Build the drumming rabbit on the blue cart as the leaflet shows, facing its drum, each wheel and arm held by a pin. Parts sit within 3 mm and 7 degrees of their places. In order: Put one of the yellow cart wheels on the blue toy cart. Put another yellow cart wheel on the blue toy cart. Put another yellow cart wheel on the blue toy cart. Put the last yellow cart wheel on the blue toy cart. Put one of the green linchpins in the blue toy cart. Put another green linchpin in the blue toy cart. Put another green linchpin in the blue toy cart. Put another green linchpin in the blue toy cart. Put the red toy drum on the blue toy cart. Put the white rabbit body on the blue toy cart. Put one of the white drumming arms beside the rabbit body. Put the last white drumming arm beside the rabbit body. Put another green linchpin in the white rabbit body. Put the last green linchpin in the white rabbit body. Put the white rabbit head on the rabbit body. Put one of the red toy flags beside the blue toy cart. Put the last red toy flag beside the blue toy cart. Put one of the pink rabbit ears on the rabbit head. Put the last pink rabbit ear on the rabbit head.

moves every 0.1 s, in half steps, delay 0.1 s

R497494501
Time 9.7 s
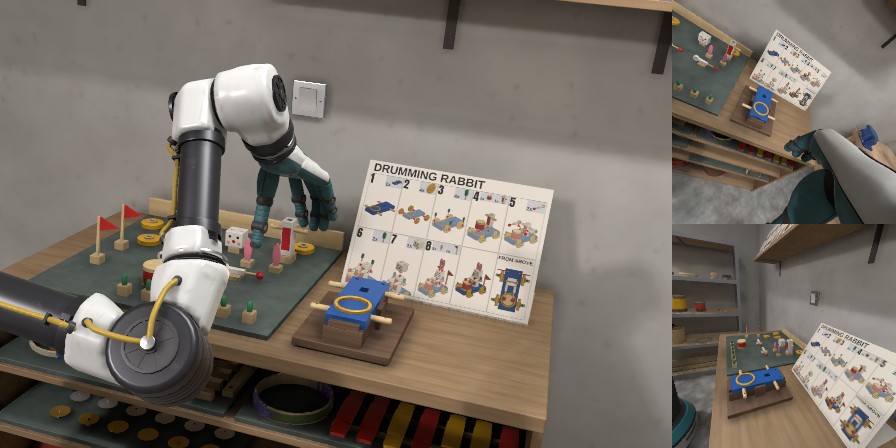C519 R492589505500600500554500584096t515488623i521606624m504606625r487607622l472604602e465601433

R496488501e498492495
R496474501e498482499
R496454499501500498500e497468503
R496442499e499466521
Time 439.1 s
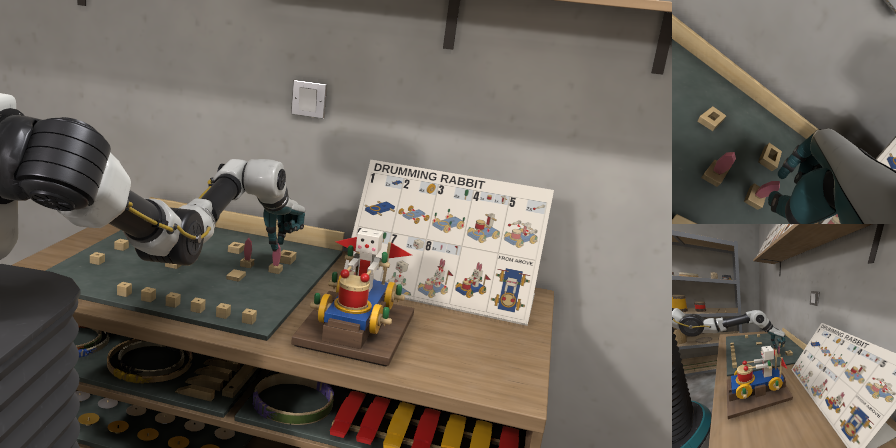C519 R482654662505599511532488594007t515531624i515563626m507543574r490540566l478539560e441616561

R499512497502500501500
hold
R497496497
hold
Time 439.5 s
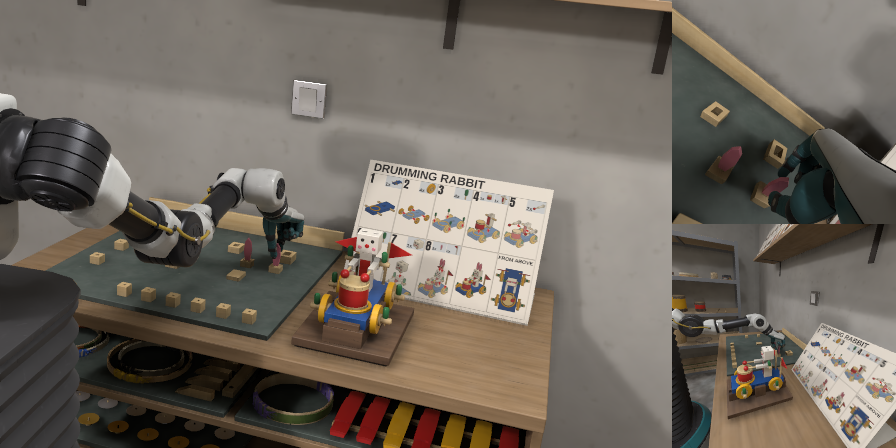C519 R482656662504599512532487594007t515531624i515563626m507543574r490540566l478539560e441616561

hold
Rt499505500i500495500
hold
Rt500505500i501494500
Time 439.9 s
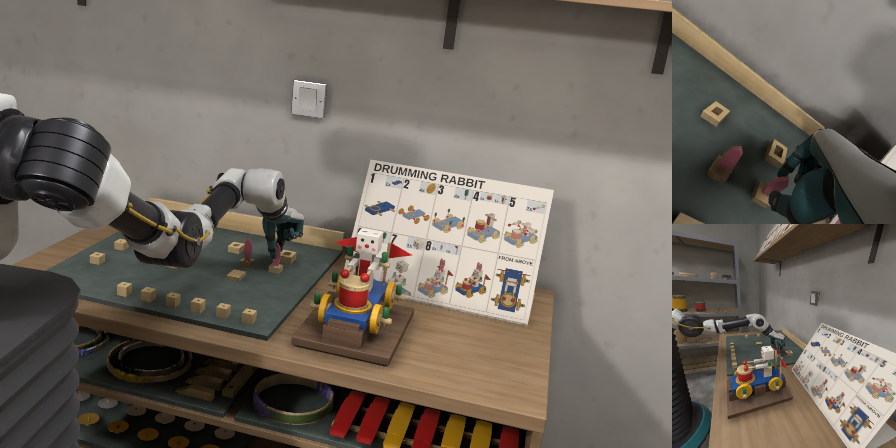C519 R482657662504599512532488594003t515534624i515560626m507543574r490540566l478539560e441617561

Rt500505500i501494500
Rt500505500i500494500
Rt500505500i500494500
Rt501502499i501496499
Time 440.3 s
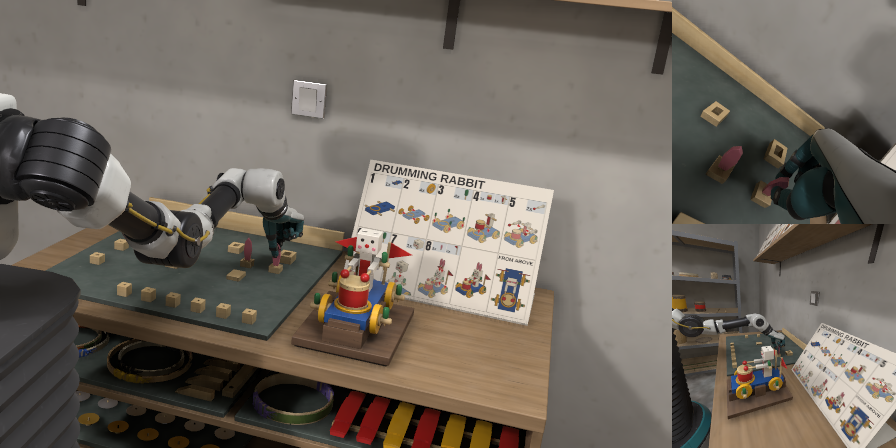C519 R482657662504599512532488594000t515538625i516556627m507543574r490540566l478539560e441617561

Rt501506497i502492496m500500498r500500498l501500498
Rt501509496i501491496m500500497r500500497
Rt501511496i501493496m500500497l501500497
Rt501512497i501490497m500500497r500500497
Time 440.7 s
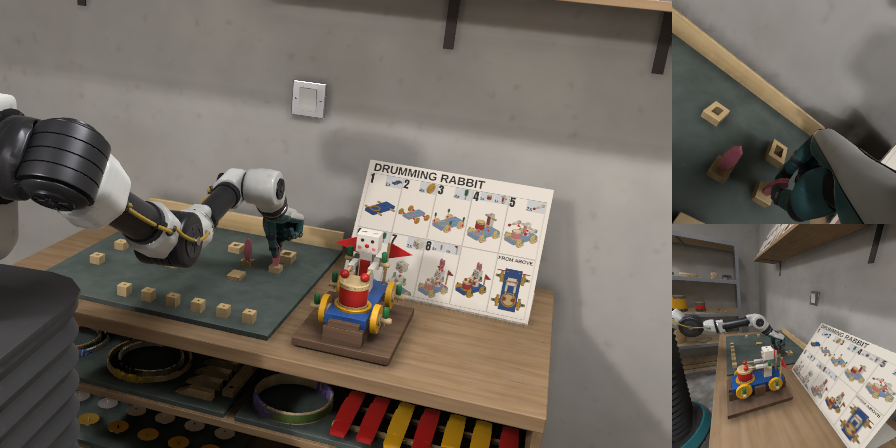C519 R482657662504599512532488594000t515538624i516554625m507543571r490540563l479539558e441617561

Rt501511497m500500497r500500497l501500497
hold
R498494499t501509497m500500497r500500497l500500498
R498478499m500500497l500500498
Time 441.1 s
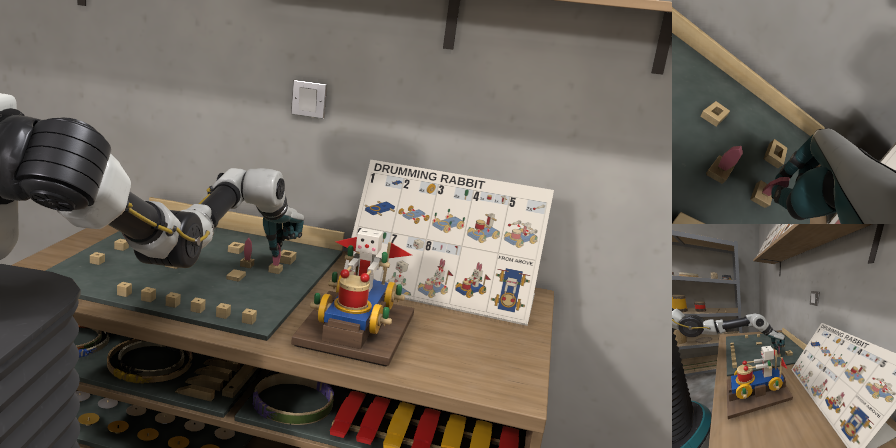C519 R482657662504599512532488594000t515539624i516555626m507543568r491540560l479539555e441617561

R499458497
R506436489498500499500i502489496m500500497r500501498l500501498
R514428479496500499500
R533422461494500498500
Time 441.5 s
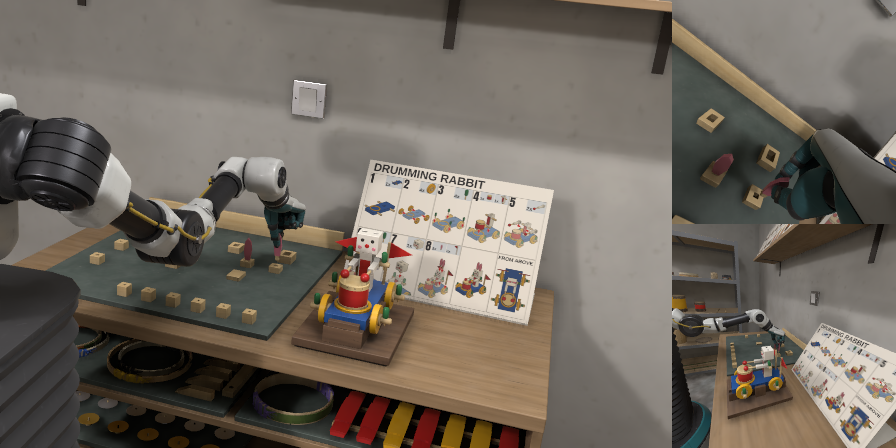C519 R484647661505599511532488594000t515538624i516554626m507544564r491540558l479540552e442616561

R548424443491500495500m500501498r499501499l500501499
R560428432489500494500
R562428429487500493500
R562430429487500495500r500501499l500501499
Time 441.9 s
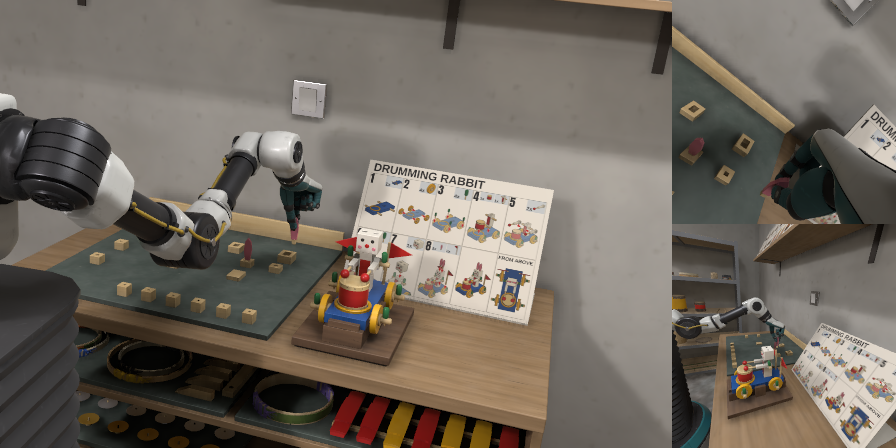C519 R495633649508600505531493595000t515538624i516554626m507545563r490541557l478541552e450616557

R562428427487500495500
R562430429487500495500
R563430429489500494500
R563428429489500494500
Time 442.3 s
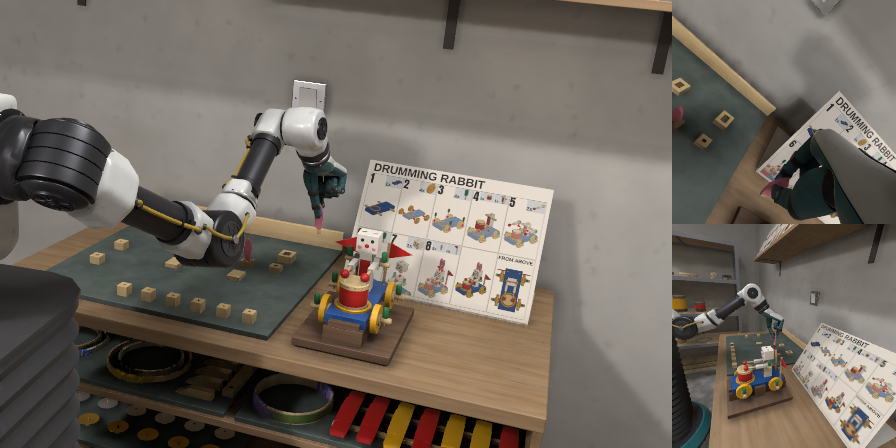C519 R508620635512599497531499595000t515538624i516554626m507545563r490542556l478542551e461612554

R562430427487500493500
R562436427487500495500
R565446425487498495500
R554474437489500496500
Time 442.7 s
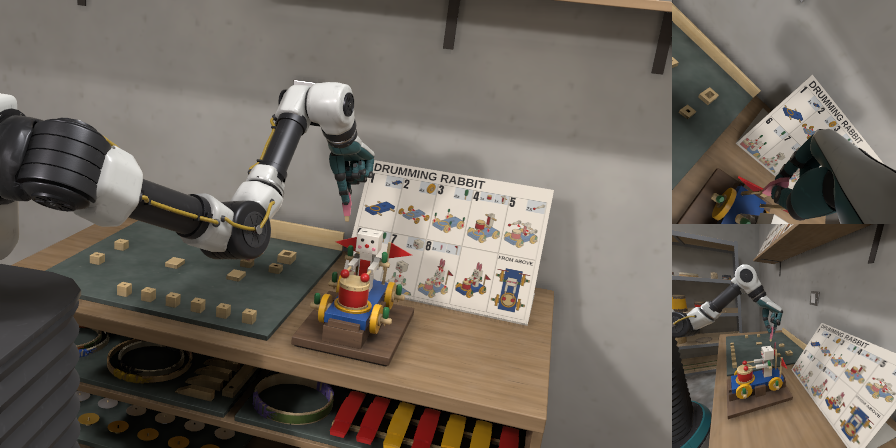C519 R521608620516598489531506595000t515538624i516554626m507545563r490542556l478542551e471605550

R538504454492500497500
R518516474496500499500
hold
hold
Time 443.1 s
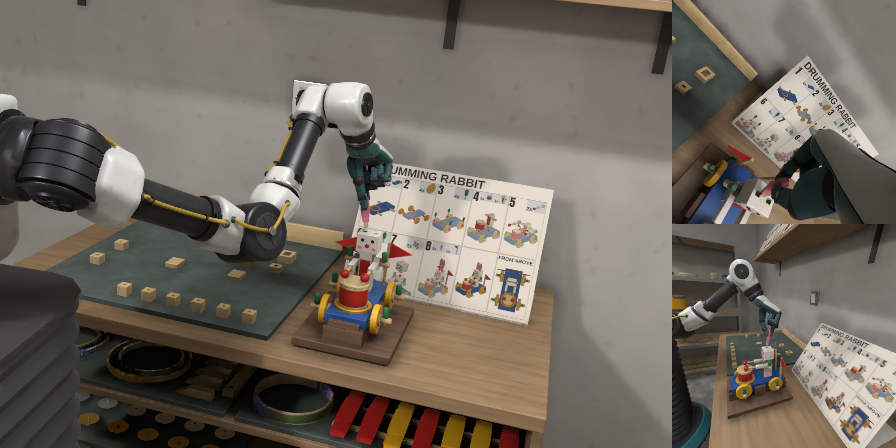C519 R526610614517597485531509595000t515538624i516554626m507545563r490542556l478542551e475606545

R496496499
hold
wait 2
R499498497
hold
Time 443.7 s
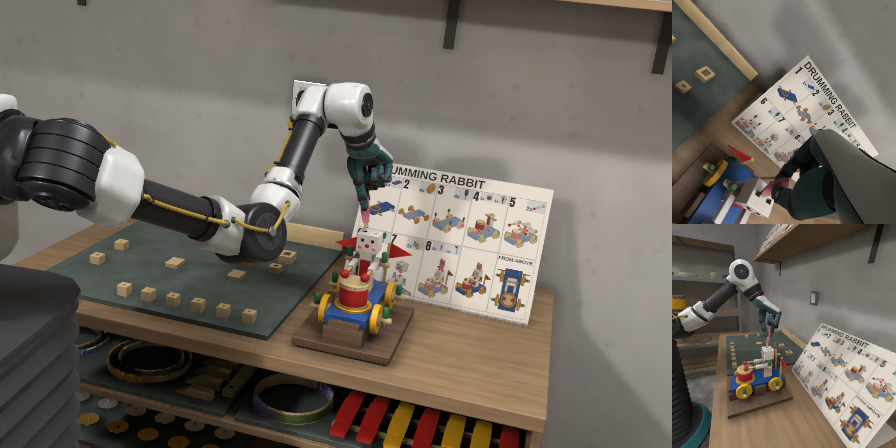C519 R526610614517597485531509595000t515538624i516554626m507545563r490542556l478542551e475606545

hold
hold
R497498497501502498500
R497498497501502496500
R494500498501504496500
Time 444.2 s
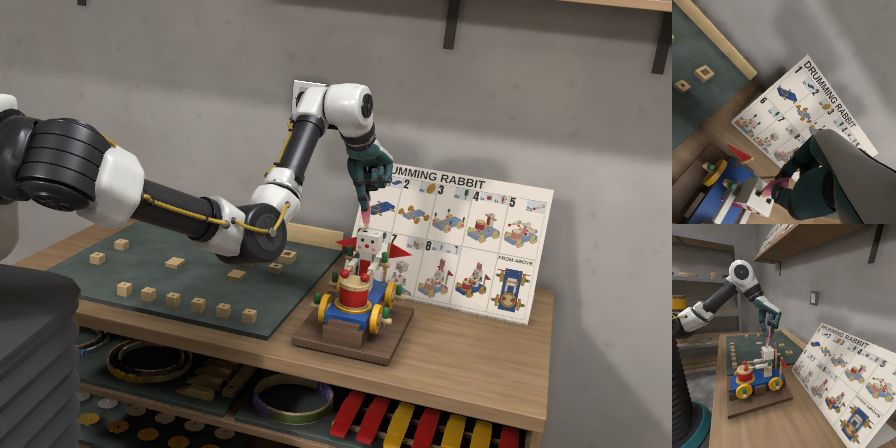C519 R527610614518597485532508594000t515538624i516554626m507545563r490542556l478542551e475607544

R494500498499504496500t502510497r500501500
R496502499
R496502499
R496502501
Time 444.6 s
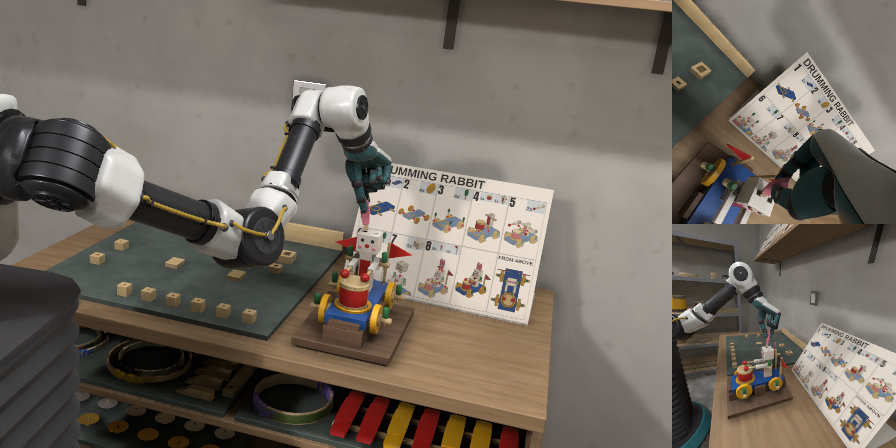C519 R526611614519597485534508594000t515538624i516554626m507545563r490543556l478542551e475608545

R495500502
R495500502502500501500
R496498501504500501500
R499498497506500502500
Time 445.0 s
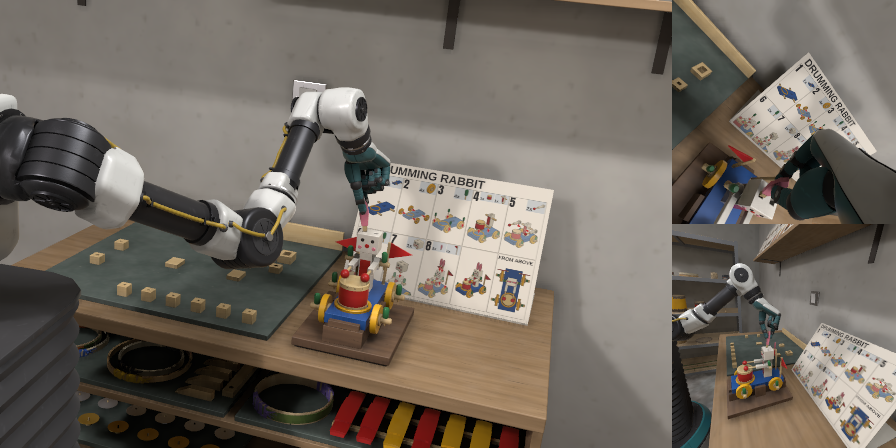C519 R526612615519597486534507594000t515538624i516554626m507545563r490543556l478542551e474608544

R500496494508500503500
R501498492509500503500
R501496492509500503500
R501496492509500503500
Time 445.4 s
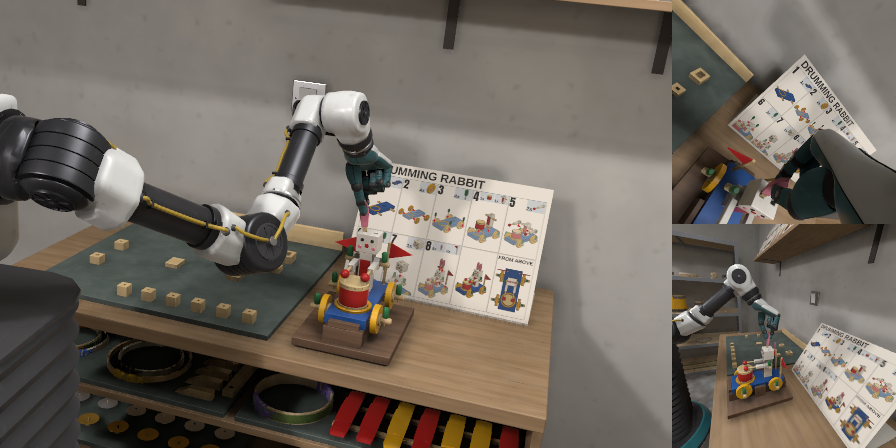C519 R526612614517598491534503594000t515538624i516554626m507545563r490543556l478542551e477609540

R500496494509500503500
R499498491509500505500
R498498493509500505500
R501496492509500503500
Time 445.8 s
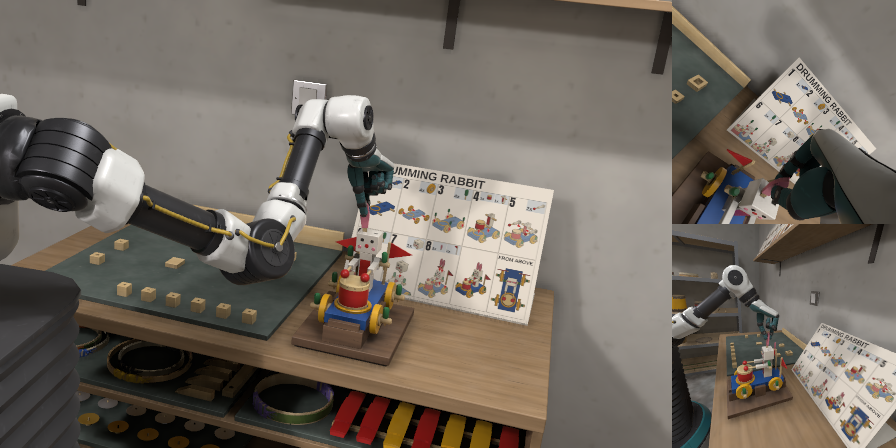C519 R527613613514599497534498594000t515538624i516554626m507545563r490543556l478542551e480610535

R500496494509500503500
hold
hold
R496496499
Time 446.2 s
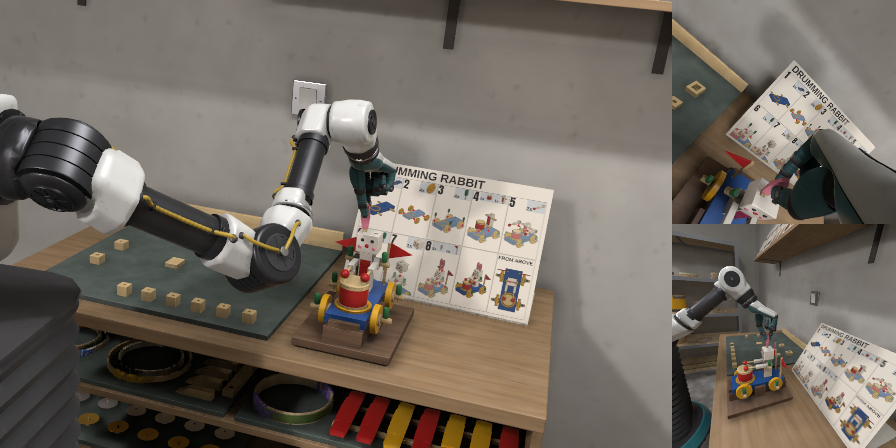C519 R527613612512599501534495594000t515538624i516554626m507545563r490543556l478542551e482611531

hold
hold
hold
R499498496506502502500
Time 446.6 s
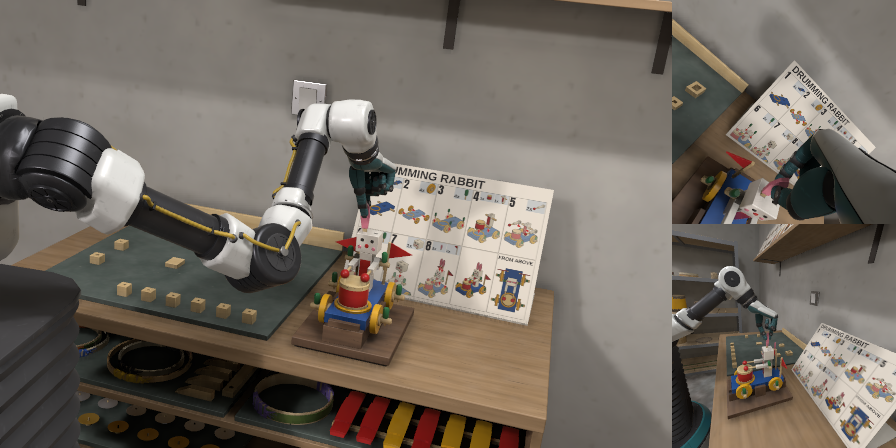C519 R527613612512599501534495594000t515538624i516554626m507545563r490543556l478542551e482611531

R500498494509502505500
R501498490511502506500
R501496492511502506500
R498500493508502503500
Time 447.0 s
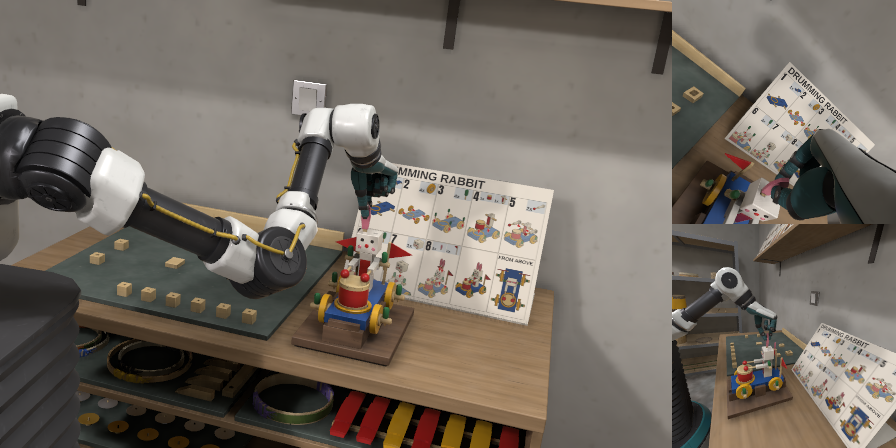C519 R527613612509599507535490593000t515538624i516554626m507545563r490543556l478542551e485610525

R497502497506502502500
R496502499
hold
hold
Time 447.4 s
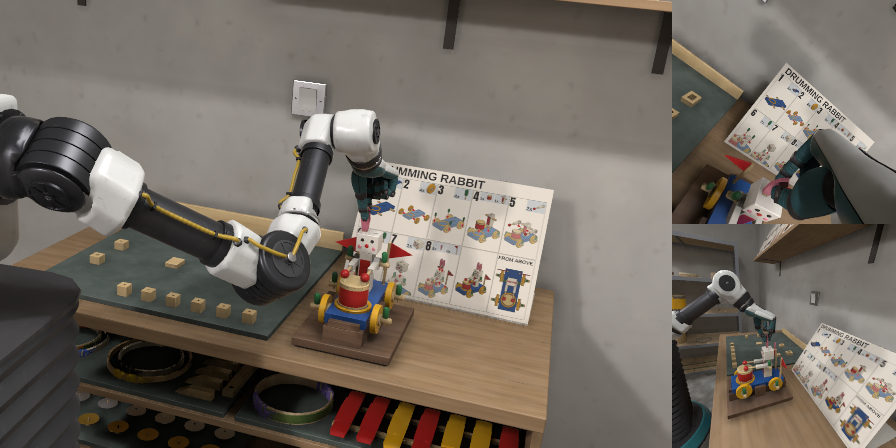C519 R527614611508599509536488592000t515538624i516554626m507545563r490543556l478542551e486611523

hold
Rt502509497
Rt501504499i501495499
Rt500499500i500501500
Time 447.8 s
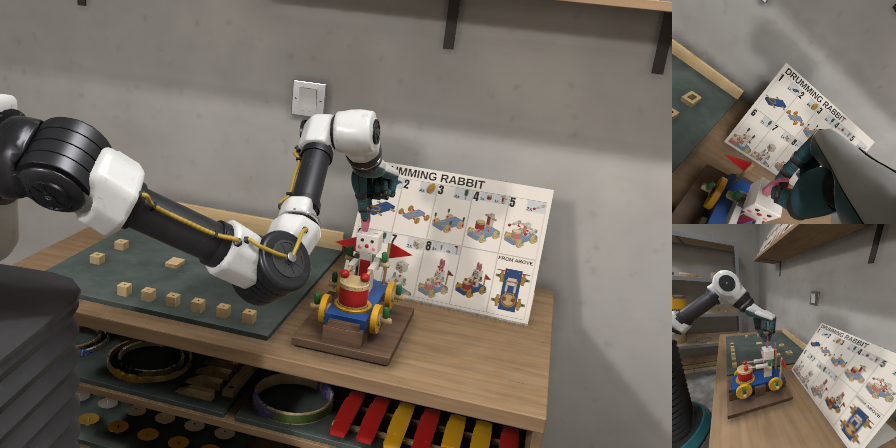C519 R527614611508599509536488592000t515538624i516554626m507545563r490543556l478542551e486611523

Rt500498500i500502500
Rt500496500i499504499
Rt500493500i499508499m500499503r500499502l500499502
Rt500494500m500499504r500497504l500499503
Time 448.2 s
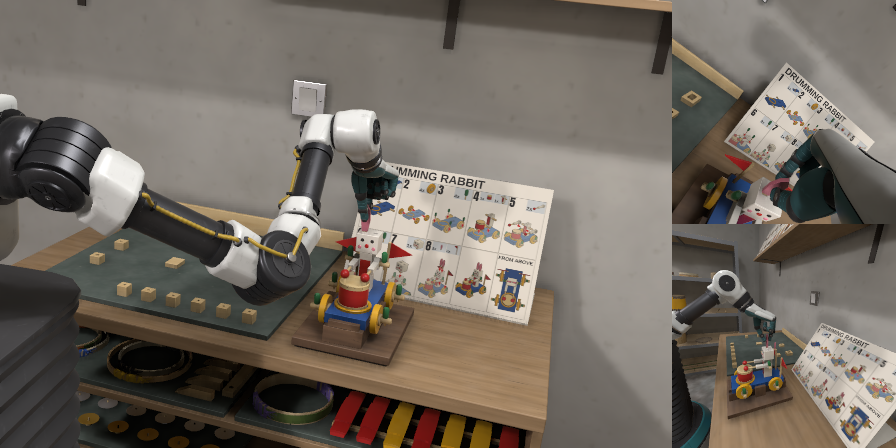C519 R527614611508599509536488592002t515534625i516558625m507544563r490543556l478542551e486611523

Rt500498500i499504500m500499508r500498506l501498506
Rm500500505r500499504l500499504
Ri500499500l500500503
Rm500500502r500500502l500500502
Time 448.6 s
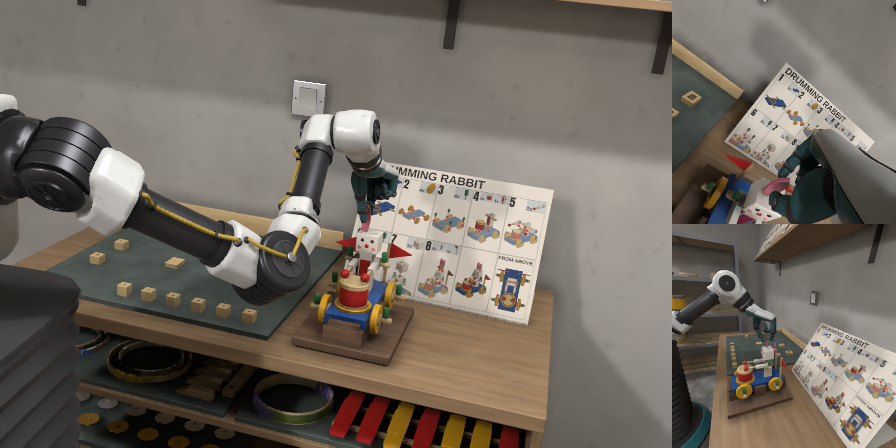C519 R527614611508599509536488592006t515532625i515562625m507543571r490540563l478540557e486611523

hold
Rm499500502r500500502
Rm499500502r500500502l500500501
R497490497t500499500i500501500m500500502r500500502
R499470497m500500502r500500502
R496450501l501499501
R480446514
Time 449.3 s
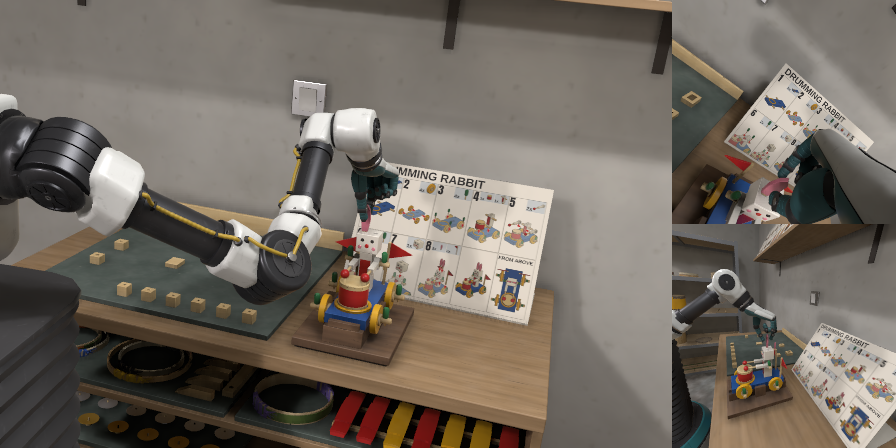C519 R528611611508599509536488592007t515531625i516563625m506543574r490540566l478540559e487609525

R459460532
R437490552502498501500
R423520566
R418544570501498503500
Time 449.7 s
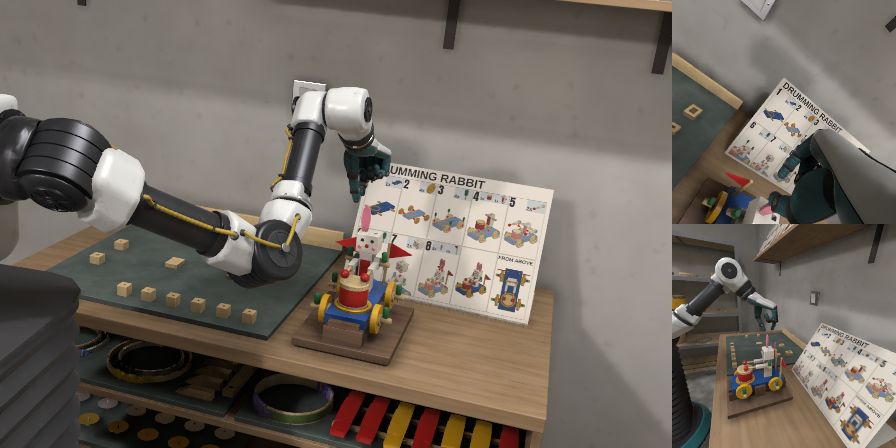C519 R519606619507599510536488593007t515531625i516563625m506543574r490540566l479539559e478612537

R418552568
R421558567500498500500
R421560567500498500500
R421558567502498501500
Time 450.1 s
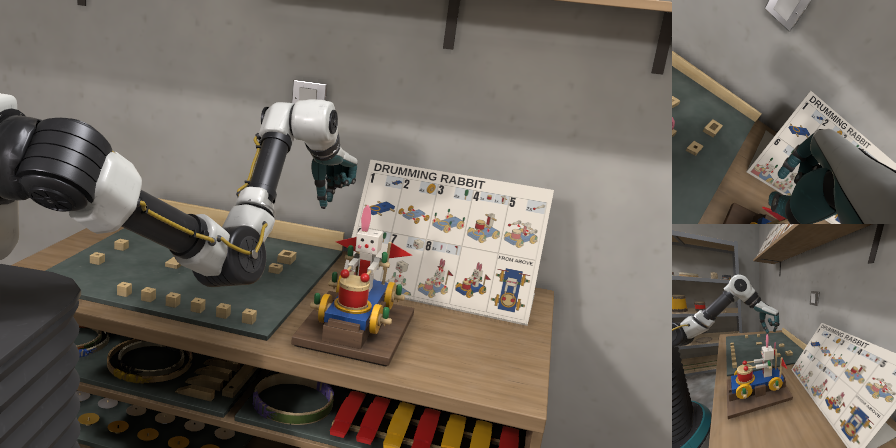C519 R504617633506599510535488593007t515531625i516563625m506543574r490540566l479539559e462618548

R419558567502498501500
R419558567502498501500
R421558567502498501500
R421558567502498501500
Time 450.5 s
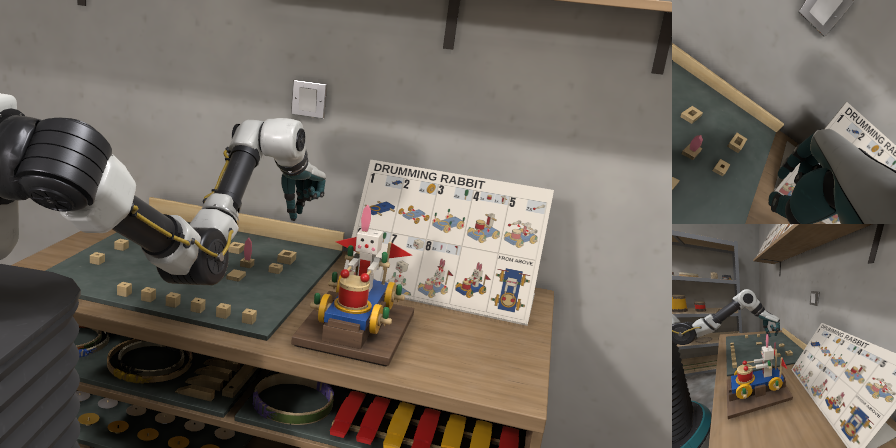C519 R488630646505599511534488593007t515531625i516563625m506543574r490540566l479539559e447621555

R421558565
R421558565502498501500
R424560564502498501500
R438560554
